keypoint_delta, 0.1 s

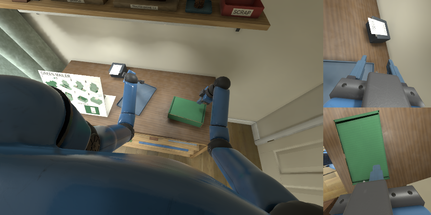R 253 695 435, -24 96 12, 32 -3 95, 0. L -255 691 666, -33 61 72, 49 -54 68, 61. Base. Camera 833, 0 87 49, 100 0 0

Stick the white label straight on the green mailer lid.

R500500500 L471514517467471504497494507 B500500500
